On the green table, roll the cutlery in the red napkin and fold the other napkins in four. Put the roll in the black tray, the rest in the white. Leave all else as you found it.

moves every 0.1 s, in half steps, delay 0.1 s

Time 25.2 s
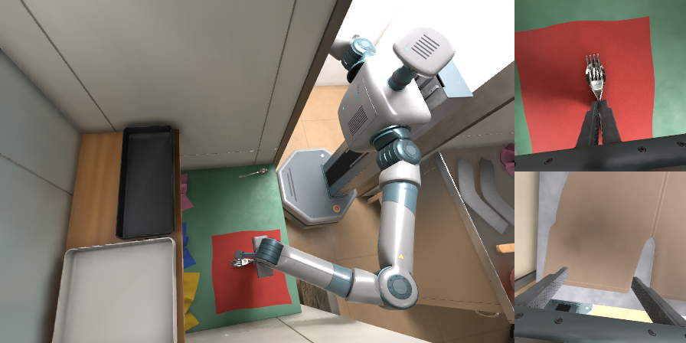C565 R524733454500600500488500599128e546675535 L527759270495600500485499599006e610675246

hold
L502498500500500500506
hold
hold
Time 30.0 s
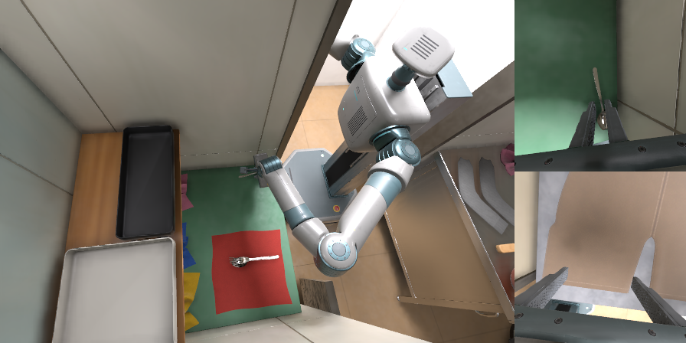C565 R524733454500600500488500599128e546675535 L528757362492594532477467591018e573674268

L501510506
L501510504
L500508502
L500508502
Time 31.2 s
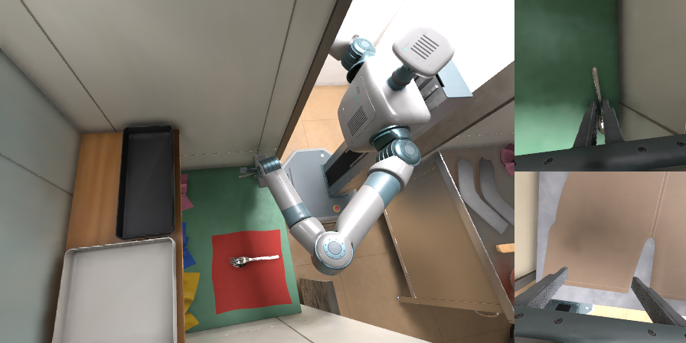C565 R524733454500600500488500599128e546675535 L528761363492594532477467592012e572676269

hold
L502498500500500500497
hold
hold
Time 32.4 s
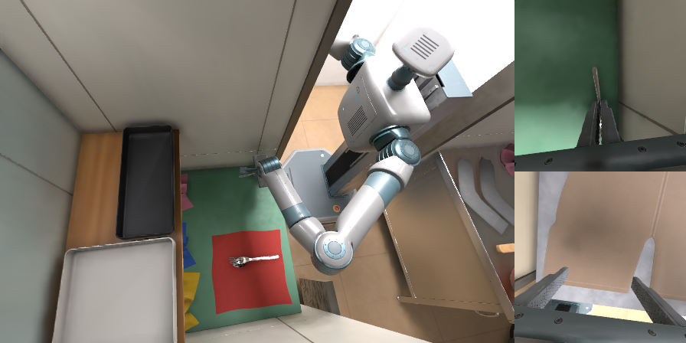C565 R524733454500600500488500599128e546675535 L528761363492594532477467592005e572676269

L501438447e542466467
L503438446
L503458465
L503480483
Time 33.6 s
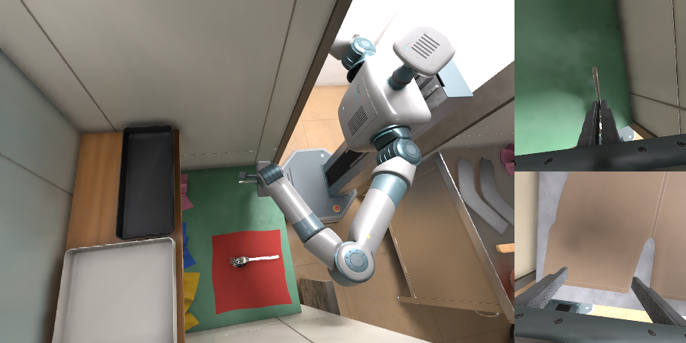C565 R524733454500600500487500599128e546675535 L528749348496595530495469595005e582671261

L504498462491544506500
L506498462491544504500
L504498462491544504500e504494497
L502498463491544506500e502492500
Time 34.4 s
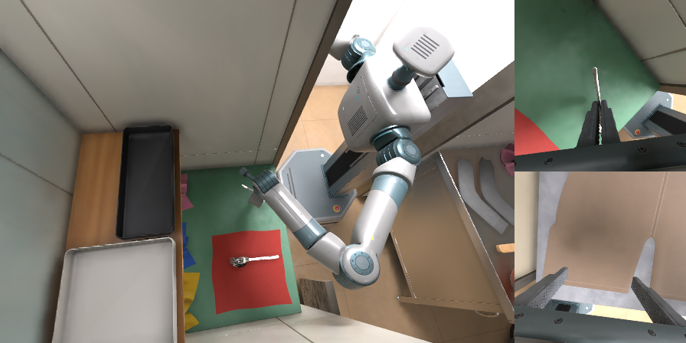C565 R524733454500600500488500599128e546675535 L529749334503598520549481585005e584670260

L504498462491544506500
L504498462491542504500
L504498462491542506500
L502498461491544506500e505496497
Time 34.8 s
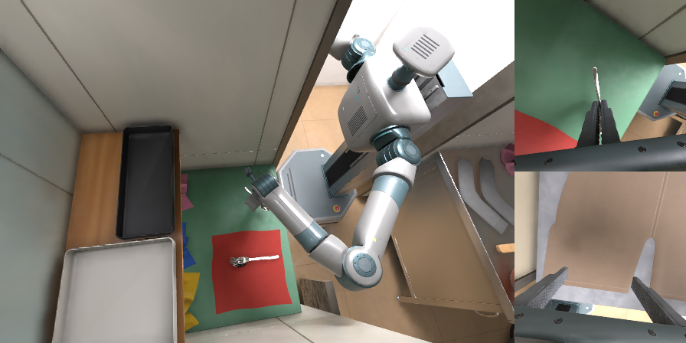C565 R524733454500600500488500599128e546675535 L529749327504599514571487570005e586670259

L502496461493544506500e507494496
L502496461491544504500e505496497
L502496461491544506500e511496494
L500496463491544506500
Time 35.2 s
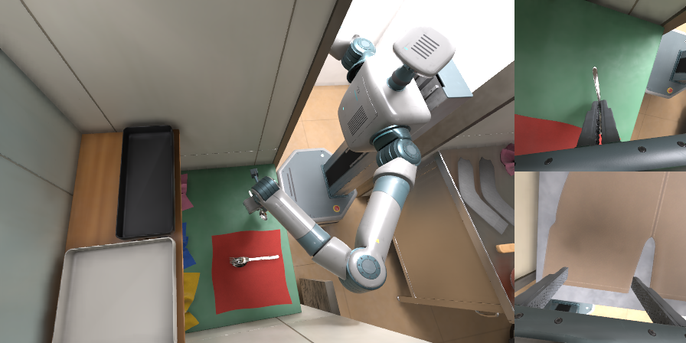C565 R524733454500600500488500599128e546675535 L529749320504600508588493548005e588669257

L502496463491544506500
L502498463491544506500
L500498463493544506500
L501500465495544503500
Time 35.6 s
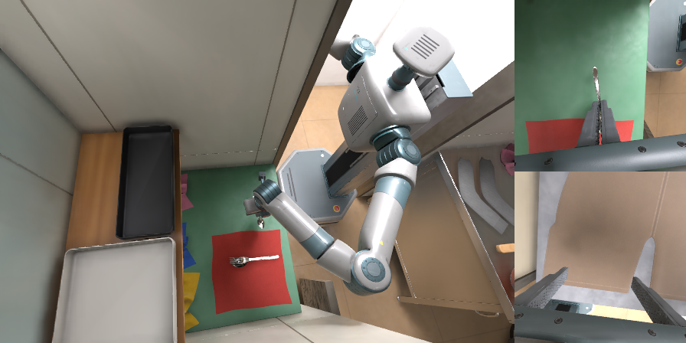C565 R524733454500600500488500599128e546675535 L529749313501600502598498522005e590669256

L503500467498542500500
L504502469498542500500
L502502469500542500500
L502502471500544502500e515498493
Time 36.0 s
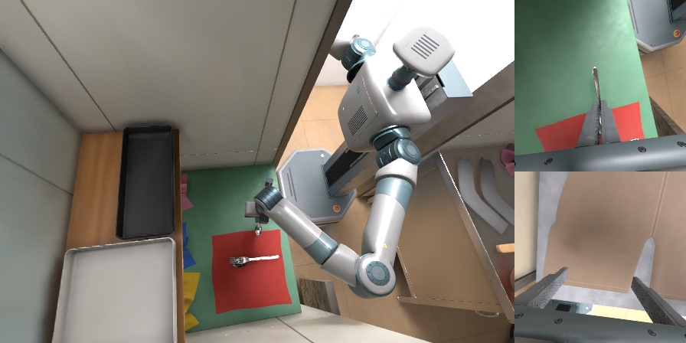C565 R524733454500600500488500599128e546675535 L529749307501600500600499495005e594670254

L502502471500544502500e515500493
L502500471500544500500
L504502469500542500500
L502502469500542500500
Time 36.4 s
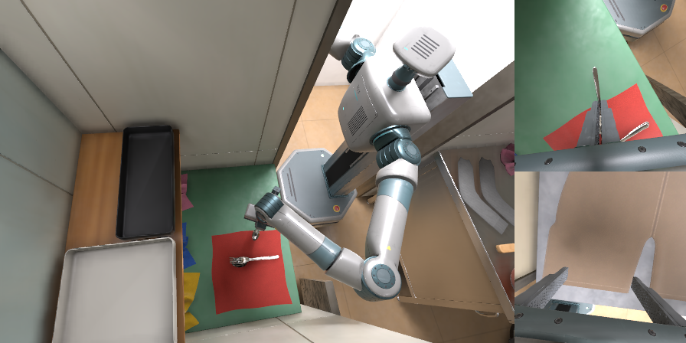C565 R524733454500600500488500599128e546675535 L529750301501600500594500467005e597670252

L502502469500542500500
L502502471498544500500
L504502471498544500500
L504502471500544500500
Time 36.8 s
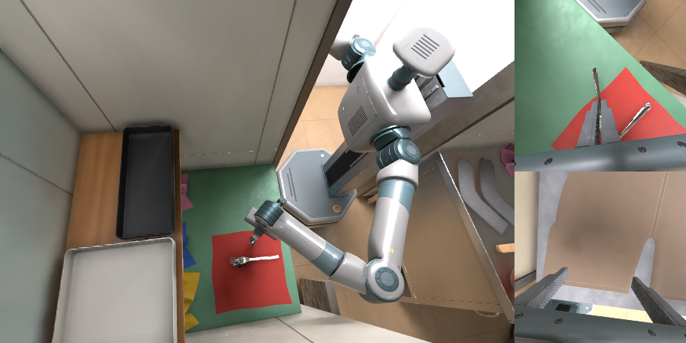C565 R524733454500600500488500599128e546675535 L529751296501600500582499443005e600672251

L502502471500542500500
L502502471500542500500e509500496
L502502471500542502500e511498496
L502500471500544502500
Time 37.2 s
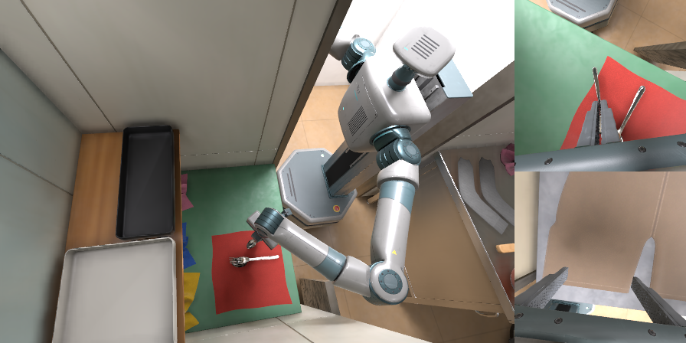C565 R524733454500600500488500599128e546675535 L529752290501600499564499423005e603673249

L502500471500544500500
L502502471500544500500
L502502471500542500500
L504502469500542500500
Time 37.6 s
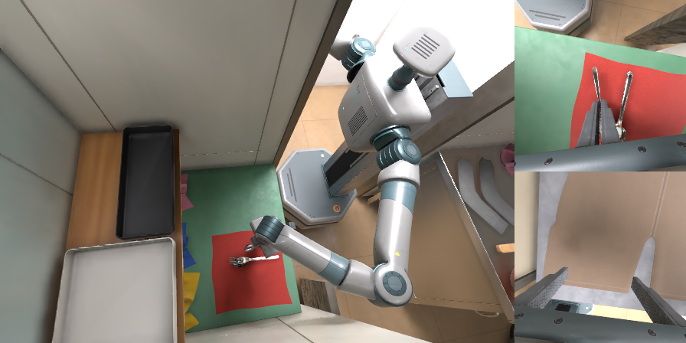C565 R524733454500600500488500599128e546675535 L529752285500600500540500408005e605673248

L504502469498542500500
L504502471498544500500
L502502473500542500500
L502500481500528500500
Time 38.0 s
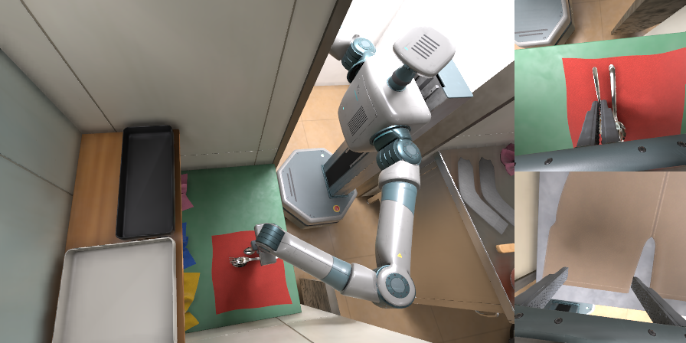C565 R524733454500600500488500599128e546675535 L530753279500600499514499401005e608674247

hold
hold
hold
L500508502
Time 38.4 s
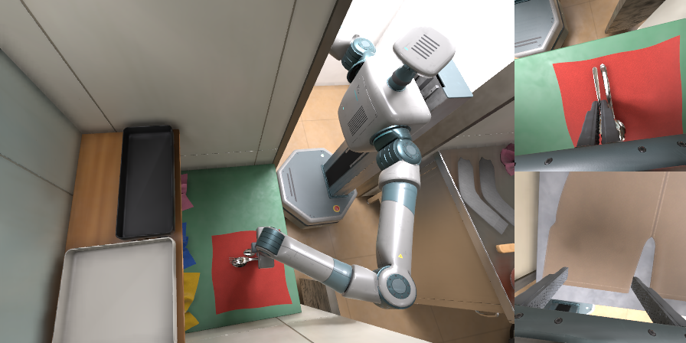C565 R524733454500600500488500599128e546675535 L530753277500600499505499400005e609674247

L500518502
L502526500e494506501
L502526500e496506501
L502520500e496504501
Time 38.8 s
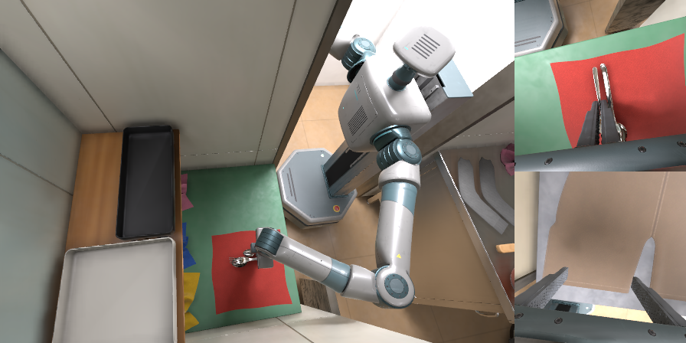C565 R524733454500600500488500599128e546675535 L530757277500600499505499400005e608675247

L502514502e493502504
L500508502
L502506502
hold
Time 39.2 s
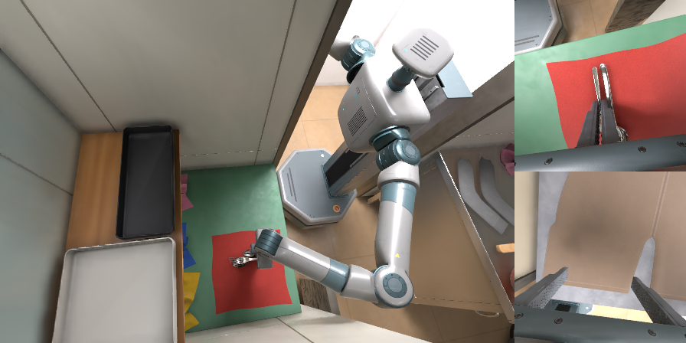C565 R524733454500600500488500599128e546676535 L530760277500600499505499400005e608676247

hold
hold
hold
L500498502500502500510
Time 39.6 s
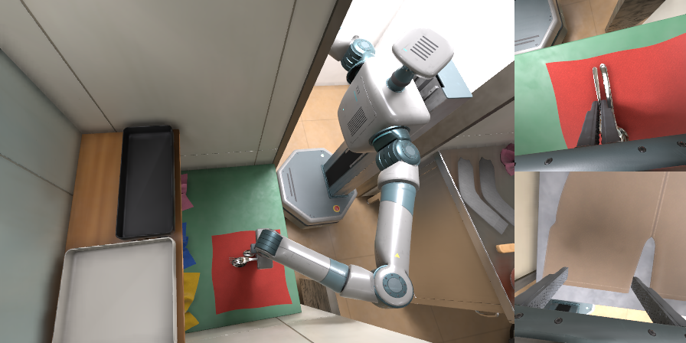C565 R524733454500600500488500599128e546676535 L530760277500600499505499400005e608676247

L501498504500502500509
L501498506
L501498506
hold
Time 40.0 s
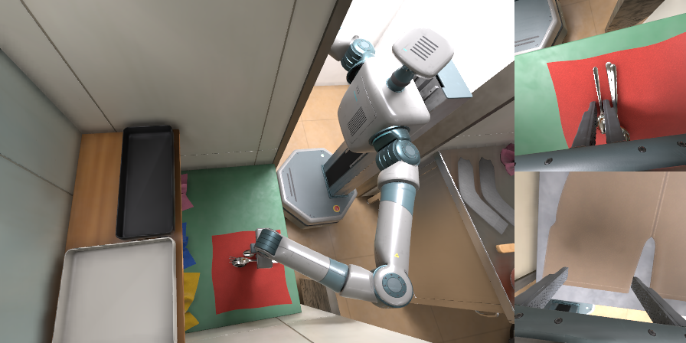C565 R524733454500600500488500599128e546676535 L530760277500600499505499400014e608676247

L500494502
L500480502
L500464502
L501454504
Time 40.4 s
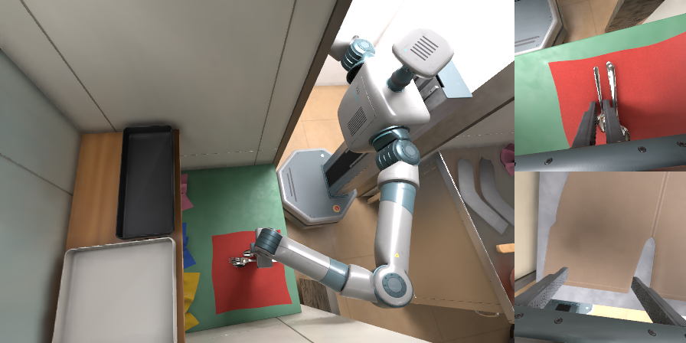C565 R524733454500600500488500599128e546676535 L530759277500600499505499400014e608676247

L503454504
L503468504
L502484502
hold
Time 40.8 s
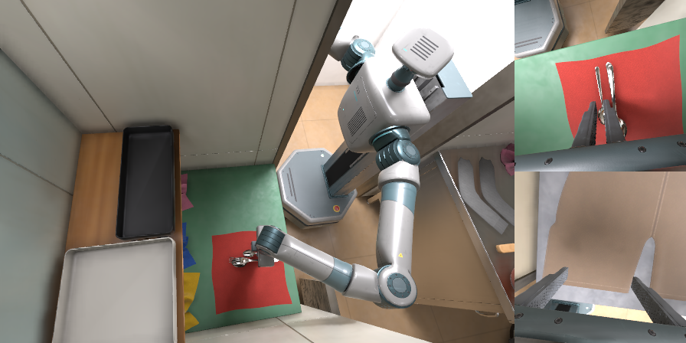C565 R524733454500600500488500599128e546676535 L530752278500600499505499400014e608674247

hold
hold
L484502530500494500508
L464506561500490500516
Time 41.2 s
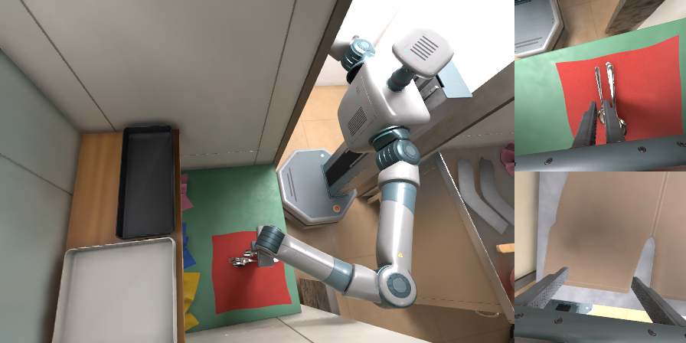C565 R524733454500600500488500599128e546676535 L529752278500600500505500400018e608674247

L450510582500488500500e421494533
L449512580500488500500e420490537
L466506554e448494525
L485500528
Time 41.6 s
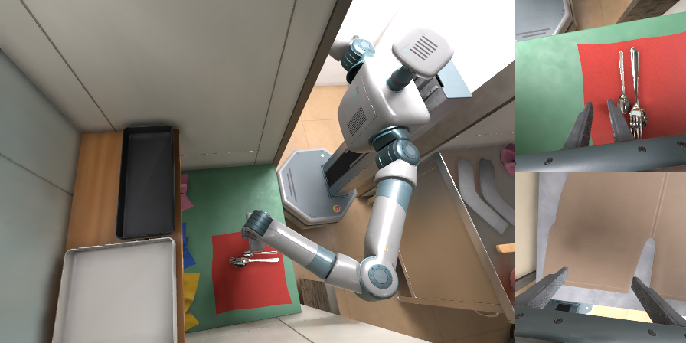C565 R524733454500600500488500599128e546676535 L521754291501600500512499401030e597673252

hold
hold
hold
L498512500
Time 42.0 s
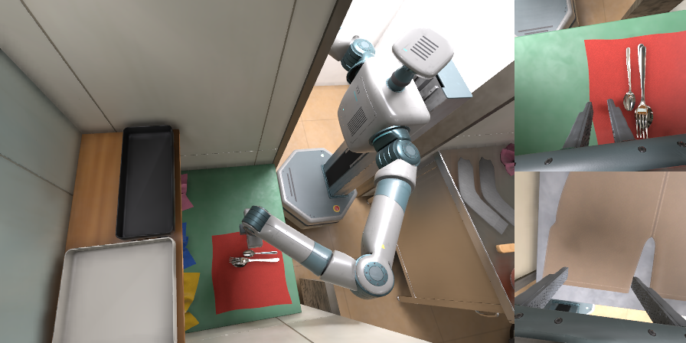C565 R524733454500600500487500599128e546676535 L520754293500600500513500401030e594672254

L495526503500500500497
L493536504500500500497
L493534504500500500497
L494522501
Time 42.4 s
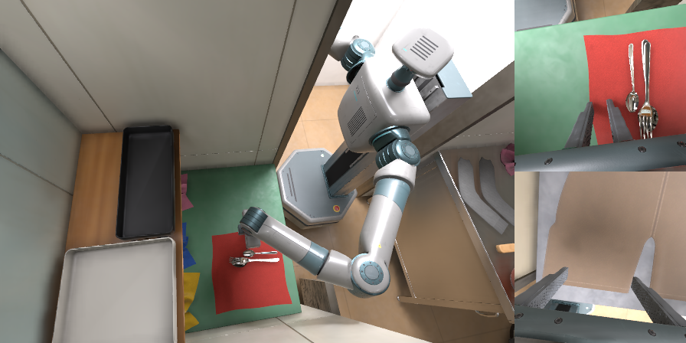C565 R524733454500600500488500599128e546676535 L519759293501600500513500401027e593674254

hold
hold
hold
hold
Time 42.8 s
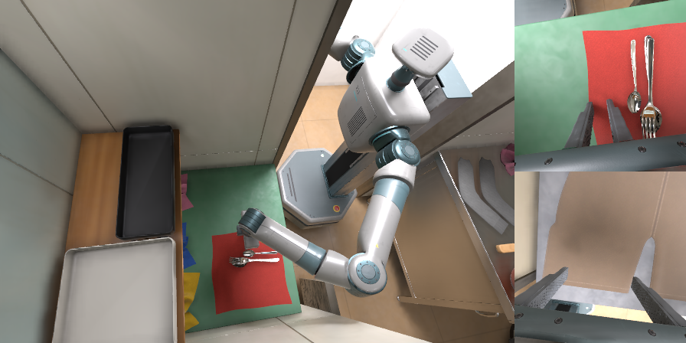C565 R524733454500600500488500599128e546676535 L518761293501600500513500401027e592675255

hold
L502500502
L502502502
L502504502
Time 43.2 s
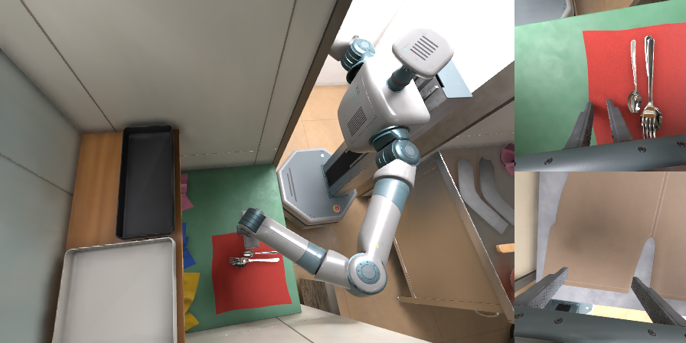C565 R524733454500600500488500599128e546676535 L518761293501600500513500401027e592675255

L500504502
L500504502
L500506502
L502506500
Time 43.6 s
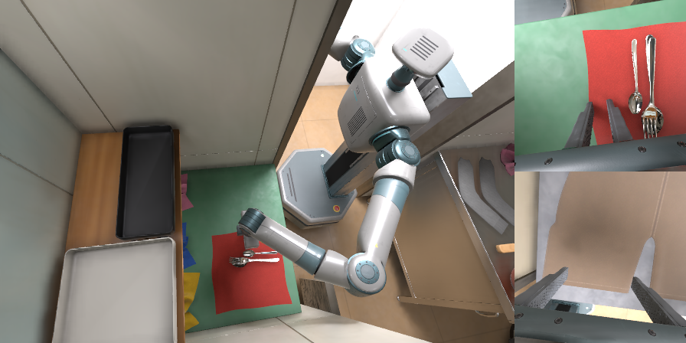C565 R524733454500600500488500599128e546676535 L518762293500600500513500401027e591676255

hold
hold
hold
L502506500498500500497
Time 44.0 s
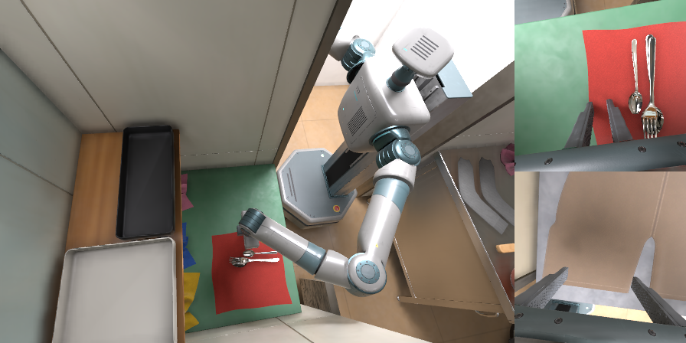C565 R524733454500600500488500599128e546676535 L518762293500600500513500401027e591676255

L502504500
hold
L502504500500500500500
L502504500500500500496
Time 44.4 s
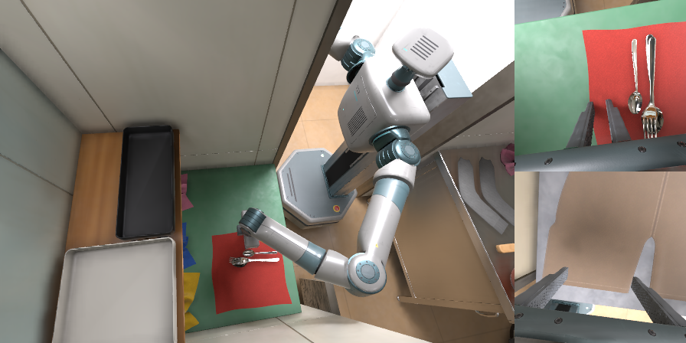C565 R524733454500600500488500599128e546676535 L518762294500600500513500401024e591676255

hold
hold
hold
L502504500500500500496
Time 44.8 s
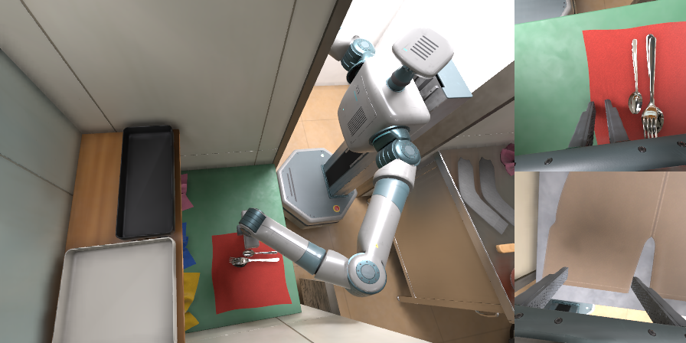C565 R524733454500600500488500599128e546676535 L518762294500600500513500401020e592676255

hold
hold
hold
L504506499498500500495
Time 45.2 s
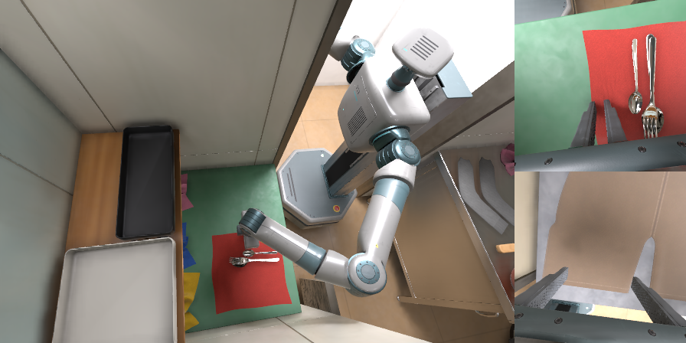C565 R524733454500600500488500599128e546676535 L518762294500600500513500401016e592676255

hold
L504504499
hold
L504504499500500498497
